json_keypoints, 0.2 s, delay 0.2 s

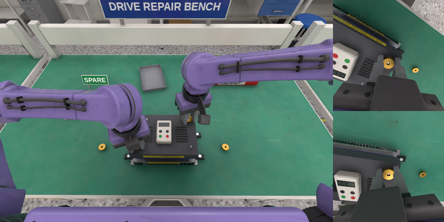R 394 -77 130, -1 0 -100, 34 -94 0, 23. L 295 93 131, 0 0 -100, -33 94 0, 23. Base. Head 0 56. Camera 121 0 572, 57 0 -82, 0 -100 0
{"right": {"points": [394.9, -77.2, 250.3, 387.0, -56.8, 130.4, 401.5, -97.4, 130.3]}, "left": {"points": [295.4, 93.1, 250.6, 288.2, 113.8, 130.7, 302.5, 73.1, 130.5]}, "base": [0.0, 0.0, 0.000], "head": [0.000, 0.969]}

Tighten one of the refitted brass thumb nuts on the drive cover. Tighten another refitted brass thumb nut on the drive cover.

{"right": {"points": [396.0, -77.5, 250.2, 397.3, -60.6, 130.2, 393.6, -93.5, 130.1]}, "left": {"points": [295.1, 93.4, 250.5, 297.2, 110.5, 130.6, 293.4, 76.6, 130.5]}, "head": [-0.001, 0.969]}
